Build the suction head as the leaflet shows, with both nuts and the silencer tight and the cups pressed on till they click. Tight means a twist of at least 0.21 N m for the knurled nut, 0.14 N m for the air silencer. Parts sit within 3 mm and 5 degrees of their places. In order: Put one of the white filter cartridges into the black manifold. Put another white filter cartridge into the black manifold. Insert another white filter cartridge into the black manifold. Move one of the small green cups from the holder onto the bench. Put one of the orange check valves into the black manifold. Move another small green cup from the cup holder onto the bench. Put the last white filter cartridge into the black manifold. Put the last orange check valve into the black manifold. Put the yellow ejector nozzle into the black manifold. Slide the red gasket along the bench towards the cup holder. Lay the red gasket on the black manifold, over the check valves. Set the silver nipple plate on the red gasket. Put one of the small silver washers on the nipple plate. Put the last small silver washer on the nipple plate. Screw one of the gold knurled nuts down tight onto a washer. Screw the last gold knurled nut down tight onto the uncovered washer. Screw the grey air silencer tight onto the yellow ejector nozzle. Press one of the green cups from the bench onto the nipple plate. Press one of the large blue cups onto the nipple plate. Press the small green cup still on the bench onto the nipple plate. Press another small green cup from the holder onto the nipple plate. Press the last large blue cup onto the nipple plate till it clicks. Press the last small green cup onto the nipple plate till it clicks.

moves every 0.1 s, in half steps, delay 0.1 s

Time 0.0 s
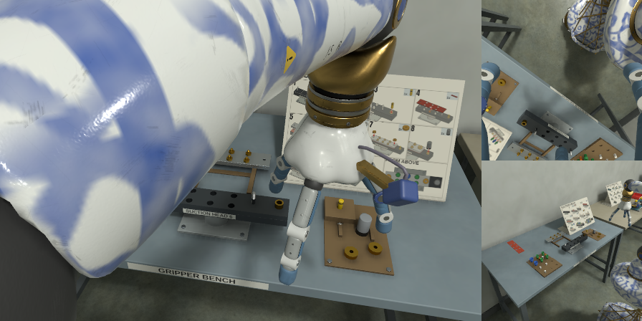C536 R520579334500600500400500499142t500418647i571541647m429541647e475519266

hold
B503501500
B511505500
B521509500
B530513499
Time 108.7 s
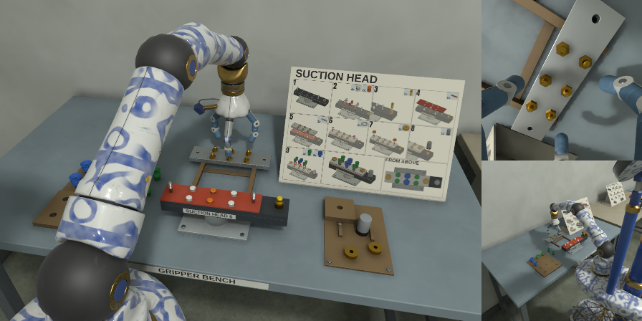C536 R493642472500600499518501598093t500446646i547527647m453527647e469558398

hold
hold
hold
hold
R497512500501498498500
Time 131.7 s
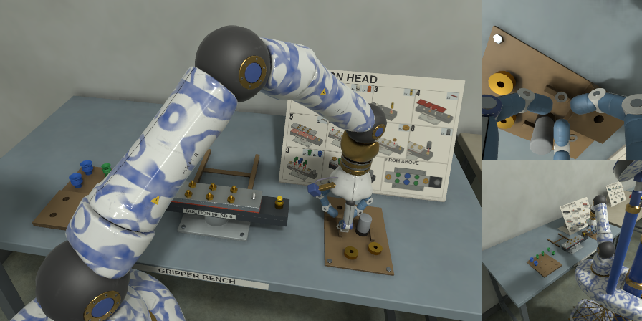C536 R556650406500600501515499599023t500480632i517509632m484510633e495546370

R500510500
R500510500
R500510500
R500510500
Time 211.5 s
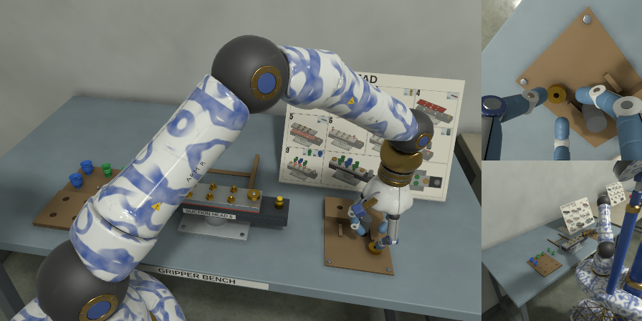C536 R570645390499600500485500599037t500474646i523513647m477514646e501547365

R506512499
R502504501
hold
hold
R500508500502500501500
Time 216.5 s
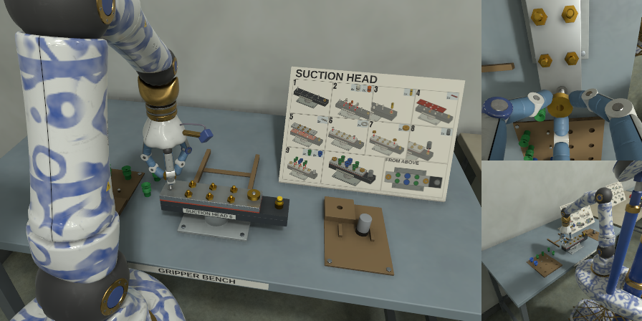C536 R459628418500600500430500428022t500480646i515509646m483509646e455521349

Rt500513494i487489492
hold
hold
hold
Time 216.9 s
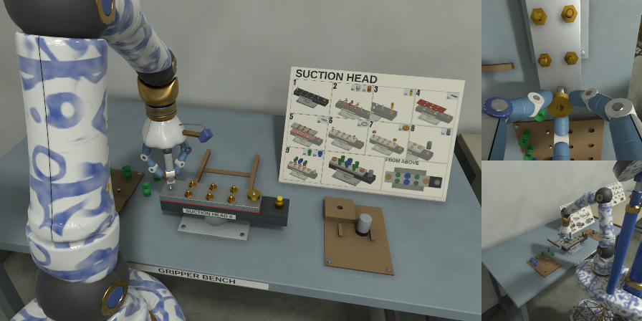C536 R459628418500600500430500428022t500480646i515508646m483509646e455521349

R500502500
R500504500
R498508499
R498508499
R500508500
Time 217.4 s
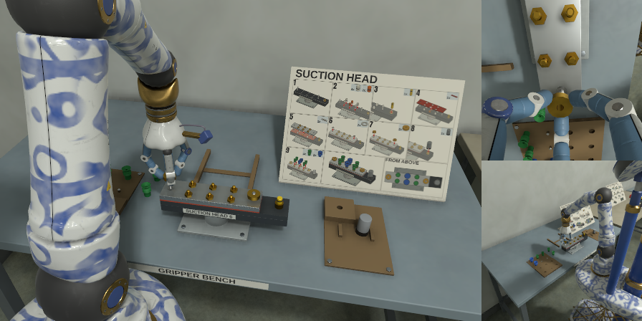C536 R459629418500600500430500428022t500480646i515508646m483509646e455521350

R501510498
R501510498
R500510500
R500510500
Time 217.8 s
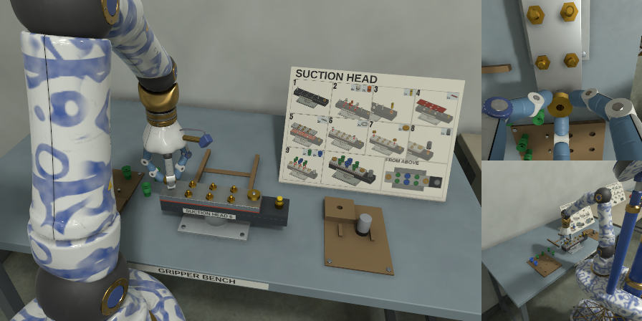C536 R459631417500600500430500428022t500480646i515508646m483509646e455522351

R500508500
R500506500
Rm513491493
hold
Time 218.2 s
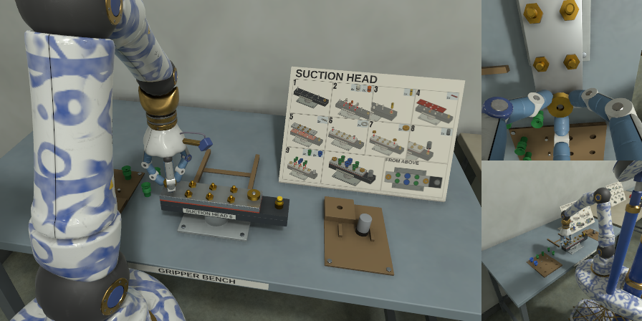C536 R459633417500600500430500428022t500480646i516508646m483509646e456522352

hold
R500500500500542500500t500514493i484489491m515489492
R502500501500586500500t500515493
R502500501500604500500
R502500501500606500500i484488490m515488491
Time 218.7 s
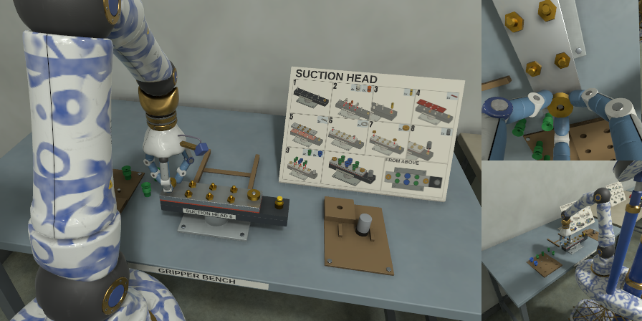C536 R459633417500600500412500453022t500480646i515509646m483510646e455522352

R502502501498606499500
R502502501498606499500
R503500500500606500500
R503500500500606500500
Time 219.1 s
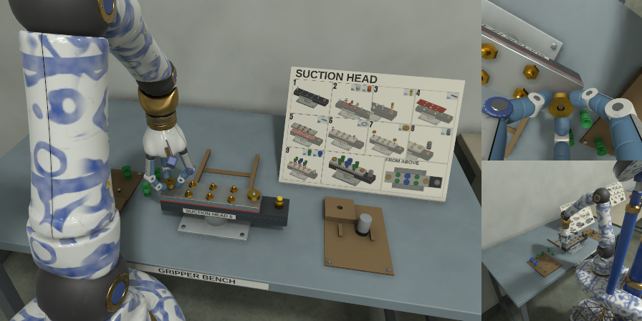C536 R459633418500600500404500529022t500481646i516509646m484510646e454522352

R501502498500606500500
R501502498500606500500
R501500498498606499500
R501500498497606500500
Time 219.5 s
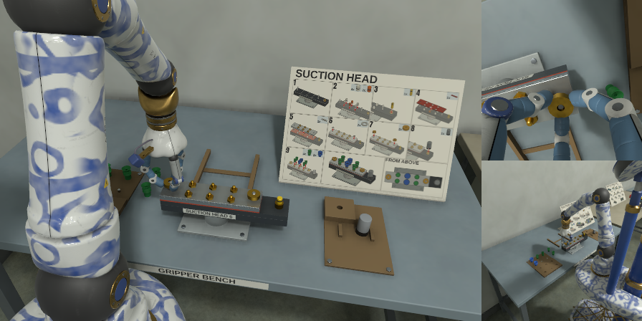C536 R459633418500600501453499588022t500481646i516509646m484510646e453522352

R501502498500606500500
R501502498500604500500
R501500498500606500500
R501500498500606500500
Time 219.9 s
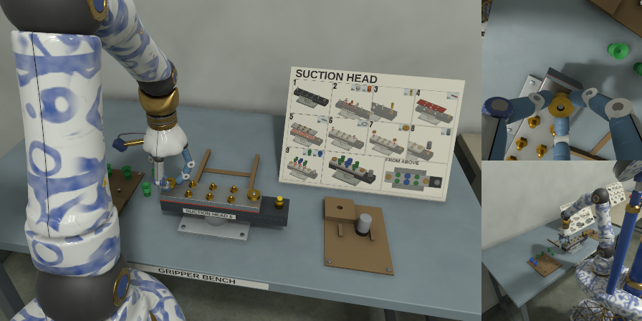C536 R459633418500600500529500596022t500480646i516509646m484510646e452522353

R500502497500606500500
R500502497498606499500
R500500497498606499500
R498500499500604500500
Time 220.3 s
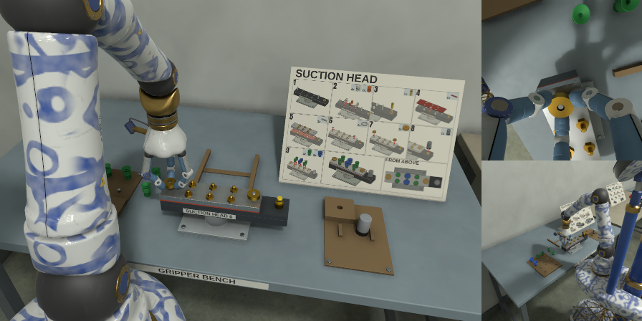C536 R459633418500600500588500547022t500480646i516509646m484510646e450522353

R498502499500604500500
R498502499500606500500
R498500499500606500500
R500500500500606500500
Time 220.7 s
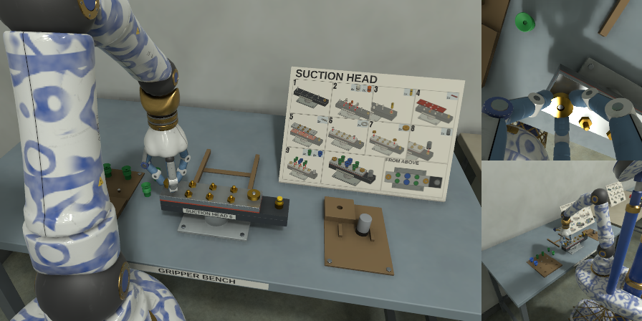C536 R459633418500600500596500471022t500480646i516509646m484510646e449522353

R499502502500606500500
R499500502500604500500
R499500502498604499500
R499502502498600499500
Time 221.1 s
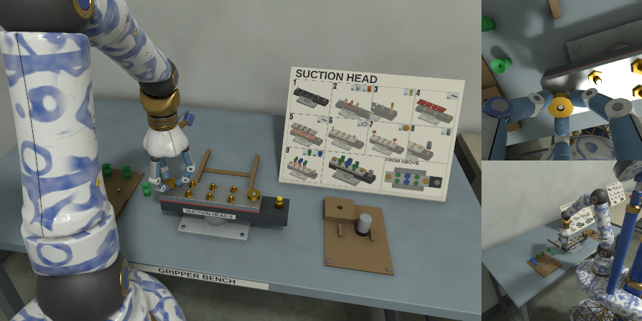C536 R459633418499600500547501412022t500480646i516509646m484510646e448522353

R499502502500578500500
R500502503500552500500e482502504
R500502503500538500500i483489490m514487491e456506510
R500502503501534498500e435510512
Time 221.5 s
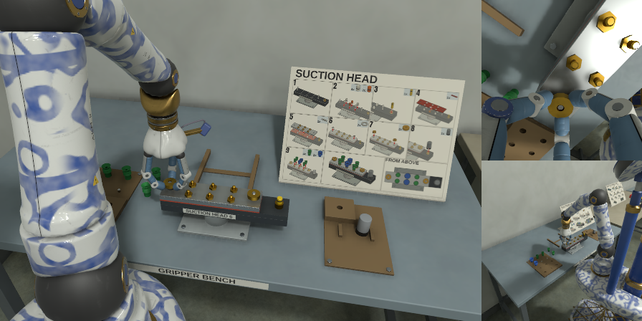C536 R459633417499600500491500400022t500480646i516509646m484510646e446522354

R500500503501534498500e428514514
R500500503501532498500e431516517
R502500504501520498500
hold
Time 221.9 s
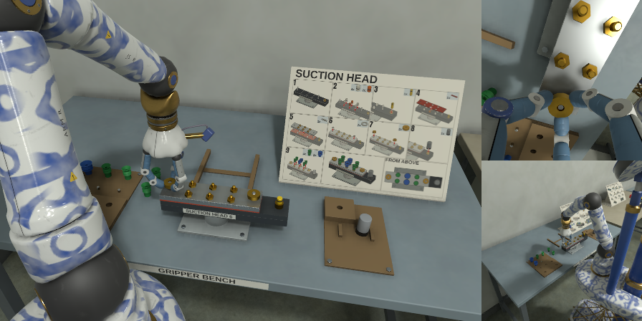C536 R459633417499600500467500406022t500481646i515509646m483509646e432524356

R502500504
hold
R500500500500500500500
hold
hold
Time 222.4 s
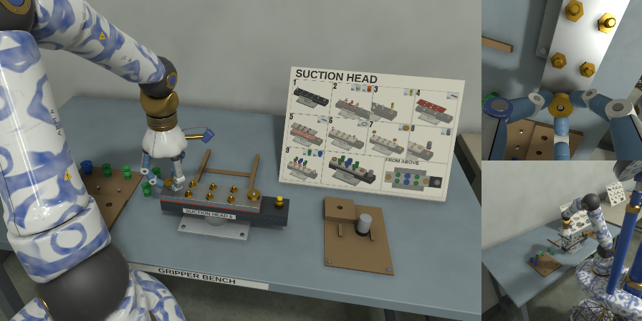C536 R459633417500600500463500407022t500480646i515509646m483509646e431525356

hold
R500500503t500513494i487489492m513489493
R502500504t500505497i494495497m506495497
Rt500499500i501500500m499500500e490504507
R502500504500492500500i501500500m499500500
R500500503500452500500t500498501i501500500m499500500e499502502
